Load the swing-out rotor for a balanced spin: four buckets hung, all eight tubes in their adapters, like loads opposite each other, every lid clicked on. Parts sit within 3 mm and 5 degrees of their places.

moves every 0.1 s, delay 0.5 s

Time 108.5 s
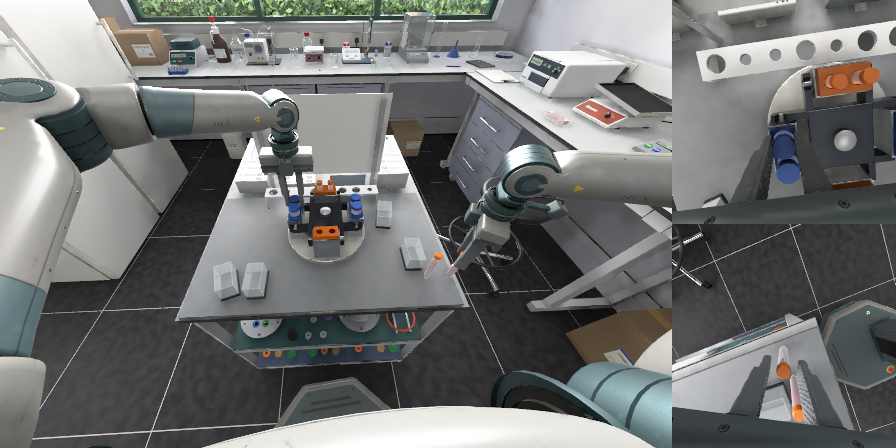C549 R582626327500600500455500411036e656543289 L470620372500600500600500506029e403537321

hold
R499499499
R499495499 L499496499
R499489499 L499490499e502492499
R499476499 L499479498
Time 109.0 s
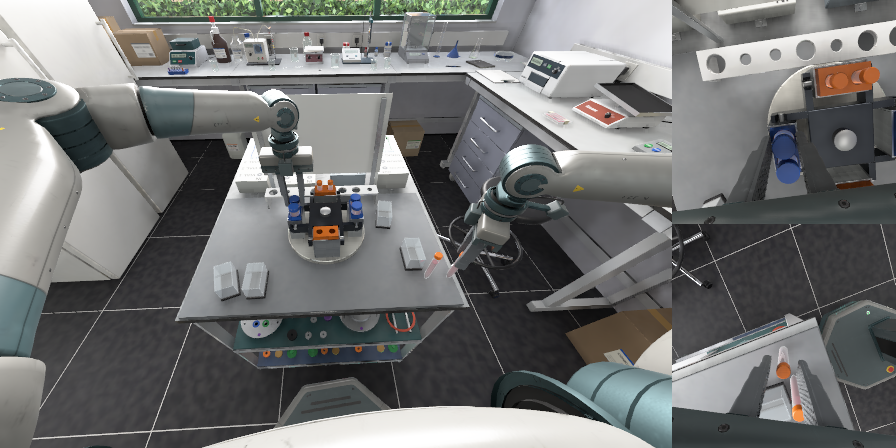C549 R582626327500600500455500411035e656543289 L470620372500600500600500506045e403537321

R499462498 L499467496
R499449499 L495461487
R499439499500500499500e497478499 L487463471
R496433499 L479477456
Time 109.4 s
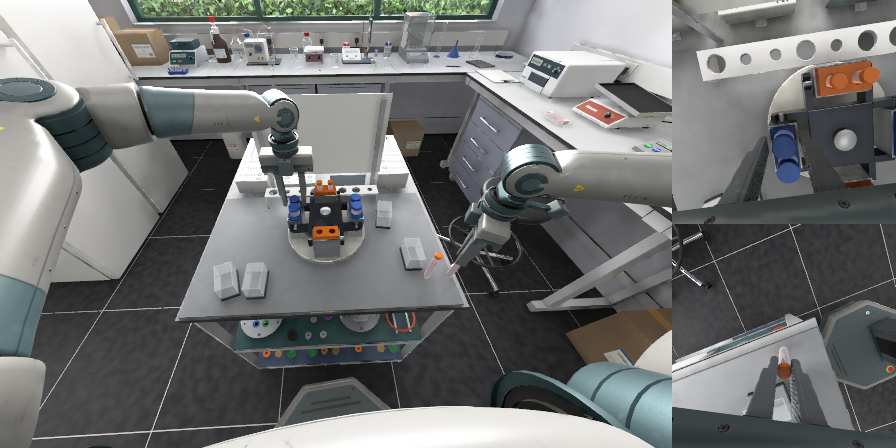C549 R582626327500600499455499411017e656543288 L470620372499600500600501506044e403537321

R491430500 L474493446
R479438502 L473508442
R463450507e472459531 L473517441e460503478
R447466511e461455543 L473522442e462506477
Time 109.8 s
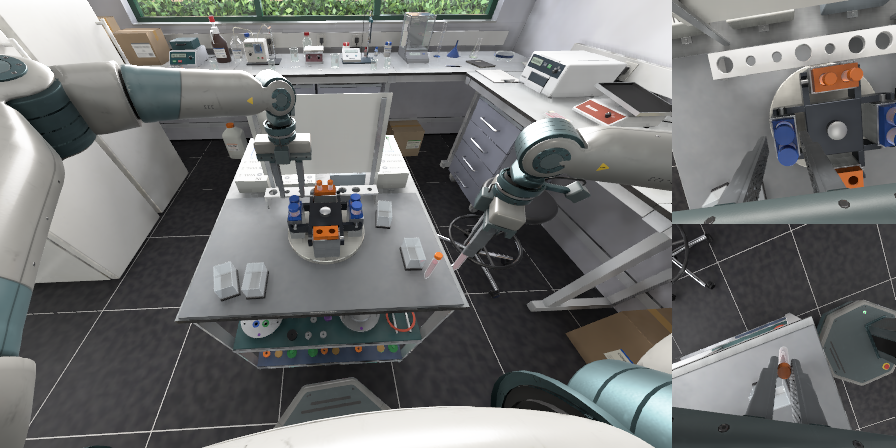C549 R582612327500600500455500411017e656541287 L469609370499600500600501506044e402531320

R436480513e452457549 L473525442500499499500e463508477
R431491513e447463551 L474527444
R430497513e444470550 L476528446
R430500513e442475547 L479528453499500500500
